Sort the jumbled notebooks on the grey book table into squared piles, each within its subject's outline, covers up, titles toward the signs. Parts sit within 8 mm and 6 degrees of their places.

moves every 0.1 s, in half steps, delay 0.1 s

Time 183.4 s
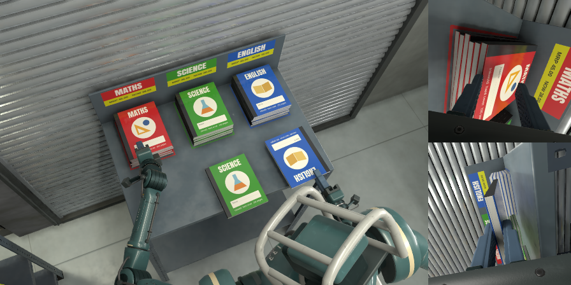C564 R593840389457501590501600499012e674808301 L443832402468559574477419554046e450807287

hold
R500496500
hold
R496498500500500504500 L502500498502502502490
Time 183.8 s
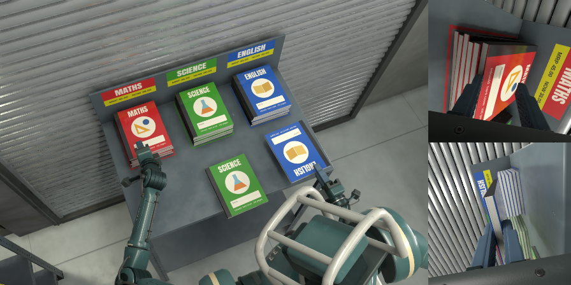C564 R592835390457501590501600499012e674808301 L443832402468559574477419554046e450807287

R478496502486494512500 L510498492514510506500
R456494501472486520500 L520496484528522510500
R434488499466472522500 L532492472538534512500
R418484497466458520500 L542488462544544514500
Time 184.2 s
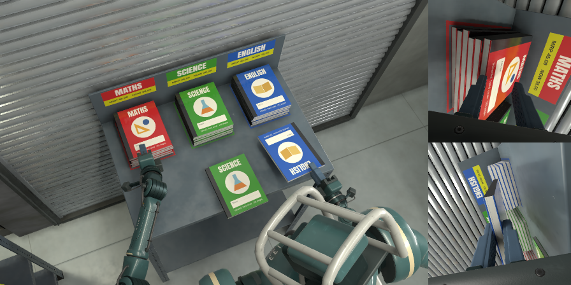C564 R585834391450509586492599485012e673809303 L446832400474547585487411545036e450808281

R408480495472444514500 L553486455544552512500
R404478491482432510500 L559484447544560509500
R406474487492420508500 L565480439542566504500
R412472483502414504500 L569480433538568500500
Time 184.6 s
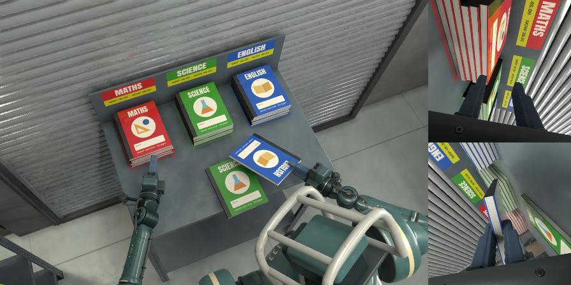C564 R566830389417518553497593464012e676803323 L457829389509516598506401515036e447808263

R420470481516412506500e441534573 L573478431532570494500
R426468479524414510500e419546575 L575478429524574490500
R436466477528418518500e401550573 L575478431514576490500
R448470477530424522500e393540571 L575480433504576492500
